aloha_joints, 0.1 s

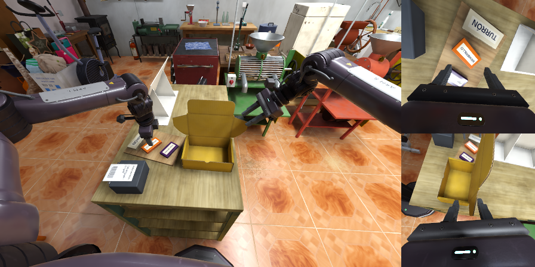R joints 98 35 -92 65 -72 39 19, 609 -108 229, -3 65 -76, 94 26 19, 44. L joints 102 50 -109 91 -76 -6 54, 563 315 107, 20 13 -97, 95 23 22, 78. Torso joints 735. Base. Head 9 46. Camera 137 12 607, 69 10 -72, 15 -99 0
[1.782, 0.875, -1.904, 1.582, -1.330, -0.101, 0.950, 0.71, 1.710, 0.607, -1.598, 1.135, -1.261, 0.686, 0.338, 0.40, 0.735, 0.000, 0.000, 0.000, 0.150, 0.800]

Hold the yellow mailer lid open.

[1.774, 0.881, -1.904, 1.522, -1.327, -0.073, 1.046, 0.71, 1.735, 0.539, -1.664, 1.011, -1.234, 0.816, 0.441, 0.40, 0.734, 0.000, 0.000, 0.000, 0.150, 0.800]
